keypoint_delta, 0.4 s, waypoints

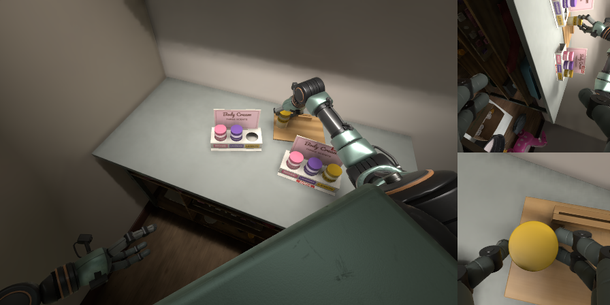R 251 595 647, -4 86 50, 100 0 7, 45, tips 0 -33 145, 12 30 147, -12 29 146. L -214 545 113, 69 47 55, 40 -88 24, 100, tips 0 59 145, 12 -58 147, -12 -58 147. Base. Camera 1464, 0 81 59, 100 0 0

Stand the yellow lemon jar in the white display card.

R500500500518500501482500499t500523493i500482496m500484496 L500500500501496501498504499t500500500i500500500m500500500
